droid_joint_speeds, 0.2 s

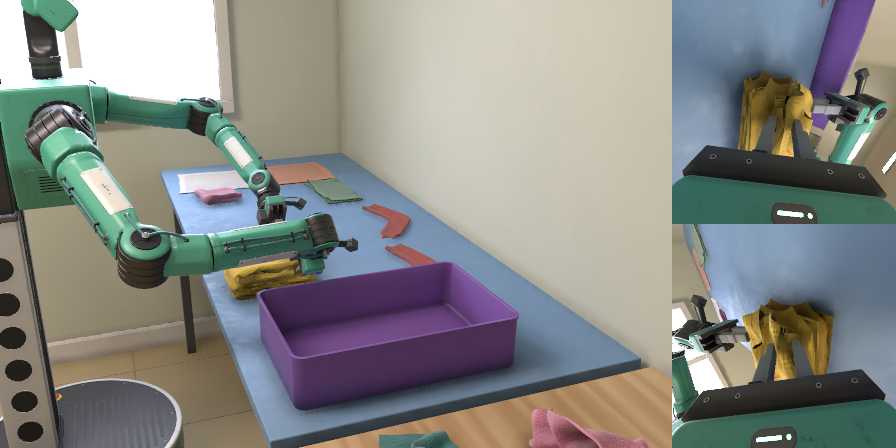R joints 35 58 -36 80 115 -83 4, 578 -380 73, -2 78 -62, 1 -62 -78, 24. L joints 80 4 -110 77 137 -14 31, 573 -248 73, 1 -87 -50, 2 -50 87, 24. Torso joints 637. Base. Camera 166 -1900 740, 30 89 -34, 95 -32 -2

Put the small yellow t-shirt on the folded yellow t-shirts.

[0.00, 0.00, 0.00, 0.00, 0.00, 0.00, 0.00, 0.82, 0.00, 0.00, 0.00, 0.00, 0.00, 0.00, 0.01, 0.82, 0.000, 0.000, 0.000, 0.00]
